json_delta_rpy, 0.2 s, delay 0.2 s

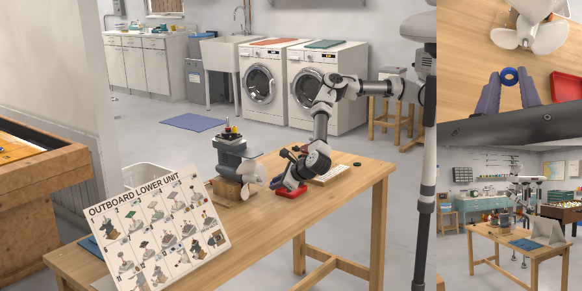R 432 593 132, 82 15 -55, 43 -80 42, 25. Base. Camera -822 1623 858, 79 -51 -33, -56 -83 -7

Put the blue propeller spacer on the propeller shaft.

{"arm": {"position": {"x": 10.5, "y": -8.9, "z": -5.9}, "rotation": {"roll": 2.3, "pitch": -11.6, "yaw": -0.2}, "grip": 0.00}}
